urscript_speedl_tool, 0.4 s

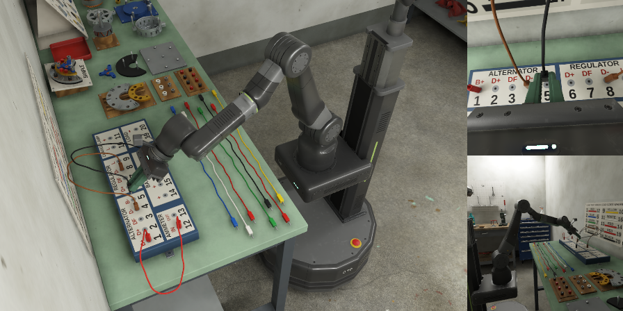R -306 1041 837, -66 69 -30, -41 0 91, 11. Base. Camera 1146, -1 74 67, 100 1 0

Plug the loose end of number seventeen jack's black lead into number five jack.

speedl(in_tool([-0.045, -0.001, 0.042, 0.00, 0.00, 0.00]), a=5)
rq_move(255)
set_base([0.000, 0.000, 0.000])
